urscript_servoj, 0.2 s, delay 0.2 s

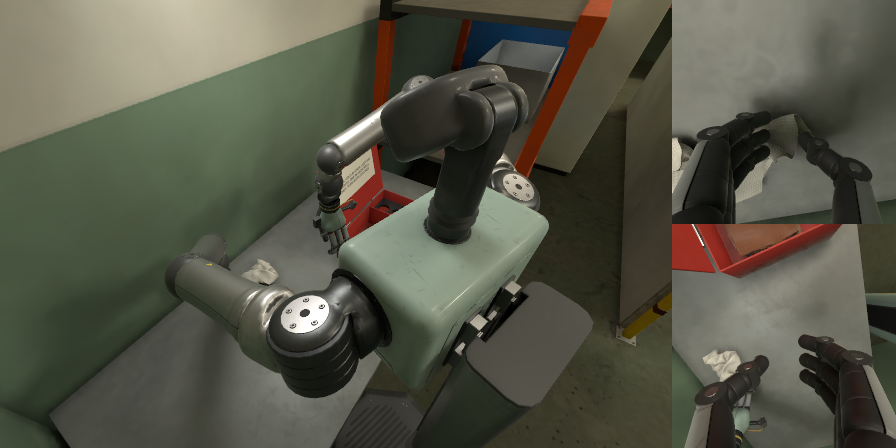R joints 109 21 -114 115 -67 9 1, 448 -77 287, 0 0 -100, -100 -1 0, 34, tips 0 -27 145, 23 25 147, 0 25 146, -23 25 146. L joints 74 19 -117 49 -55 9 32, 620 233 32, 0 -3 -100, 8 100 -3, 30, tips 0 25 145, 23 -23 146, 0 -23 146, -23 -23 147. Torso joints 888. Base. Camera -103 337 1016, 57 -45 -69, -63 -78 -1
servoj([1.9090, 0.3744, -1.9965, 2.0093, -1.1743, 0.1580, 0.0179]) # right
rq_move(186) # right
set_thumb([0.000, -0.027, 0.145]) # right
set_index([0.023, 0.025, 0.147]) # right
set_middle([0.000, 0.025, 0.146]) # right
set_ring([-0.023, 0.025, 0.146]) # right
servoj([1.2939, 0.3369, -2.0422, 0.8607, -0.9523, 0.1612, 0.5510]) # left
rq_move(194) # left
set_thumb([0.000, 0.025, 0.145]) # left
set_index([0.023, -0.023, 0.146]) # left
set_middle([0.000, -0.023, 0.146]) # left
set_ring([-0.023, -0.023, 0.147]) # left
set_torso([0.888])
set_base([0.000, 0.000, 0.0000])

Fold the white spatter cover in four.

rq_move(185) # right
set_thumb([0.000, -0.027, 0.146]) # right
set_index([0.023, 0.025, 0.146]) # right
set_ring([-0.023, 0.026, 0.147]) # right
servoj([1.2816, 0.3298, -2.0445, 0.8447, -0.9433, 0.1615, 0.5466]) # left
set_index([0.023, -0.022, 0.147]) # left
set_middle([0.000, -0.024, 0.146]) # left
set_base([0.000, 0.000, -0.0002])
